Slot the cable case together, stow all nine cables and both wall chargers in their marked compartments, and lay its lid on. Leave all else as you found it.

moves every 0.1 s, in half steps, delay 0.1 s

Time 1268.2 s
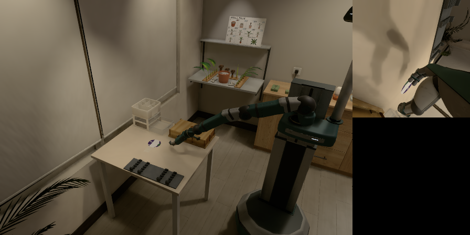C530 R498764632455546576430535438057t515511624i524583625m507583625e612681589

R514406462483506497500
R525412459480510495500
R534412455475514495500
R545414452473516495500
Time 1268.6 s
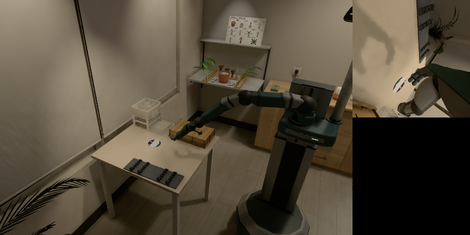C530 R503745622461558572426527438057t515511624i524583625m507583625e608647587

R551414449471518494500
R553414450471520494500
R555416451471520494500
R551422454473520495500
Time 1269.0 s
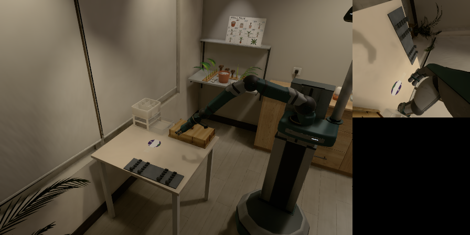C530 R512730613470570564420518442057t515511624i524583625m507583625e612628584

R535450469481514496500
hold
hold
R499500502
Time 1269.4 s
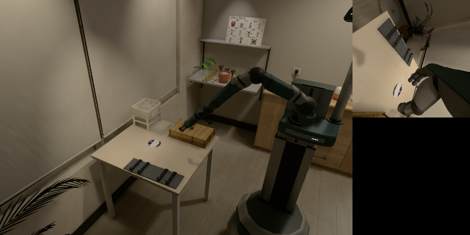C530 R518722608476577559416514447057t515511624i524583625m507583625e617615581

hold
hold
hold
hold
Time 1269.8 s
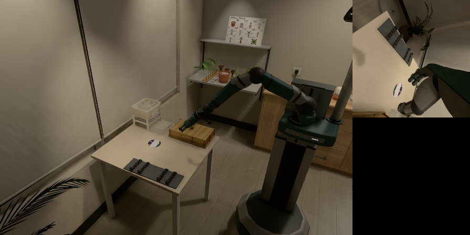C530 R518722608476577558416514447057t515511624i524583625m507583625e617615581

hold
hold
hold
hold
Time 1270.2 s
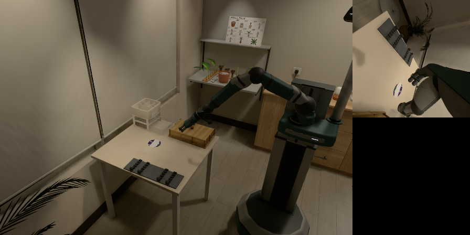C530 R518722608476578558416514447057t515511624i524583625m507583625e617615581

hold
hold
hold
hold
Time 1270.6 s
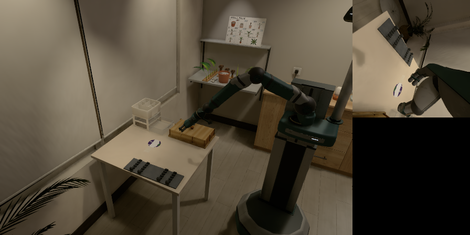C530 R518722608476578558416514447057t515511624i524583625m507583625e617615581

done
